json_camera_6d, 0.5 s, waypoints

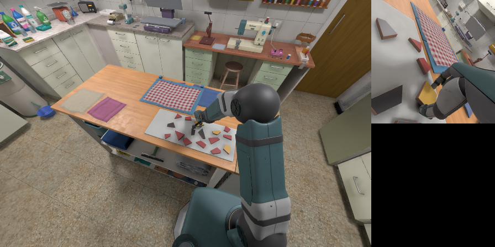R 88 -7 892, 10 55 83, -33 -77 55, 27, tips 15 17 125, 15 74 125, 7 43 69. Base. Head 19 53. Camera 733, 0 -60 -80
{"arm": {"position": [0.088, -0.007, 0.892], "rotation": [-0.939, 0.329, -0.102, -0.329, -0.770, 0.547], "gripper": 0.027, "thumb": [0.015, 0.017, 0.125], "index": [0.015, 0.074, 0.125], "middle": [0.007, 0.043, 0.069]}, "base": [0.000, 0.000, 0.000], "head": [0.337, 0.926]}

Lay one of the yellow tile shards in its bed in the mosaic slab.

{"arm": {"position": [0.086, -0.011, 0.884], "rotation": [-0.793, 0.606, -0.068, -0.558, -0.676, 0.482], "gripper": 0.012, "thumb": [0.015, 0.021, 0.124], "index": [0.015, 0.071, 0.125], "middle": [0.007, 0.043, 0.069]}, "base": [0.000, 0.000, 0.000], "head": [0.337, 0.926]}
